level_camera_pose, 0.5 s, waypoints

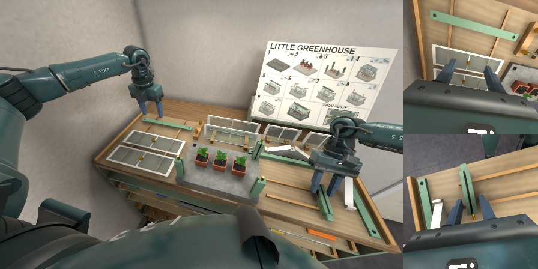R 389 448 202, -14 86 -49, -96 0 28, 37. L -203 343 479, 0 100 0, 96 0 -28, 64. Base. Camera 491, 0 70 72, 100 0 0
R597612300486586451404500528037 L449586370500600500596500472064 B500500500

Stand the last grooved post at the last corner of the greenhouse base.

R597613300486587452404500528000
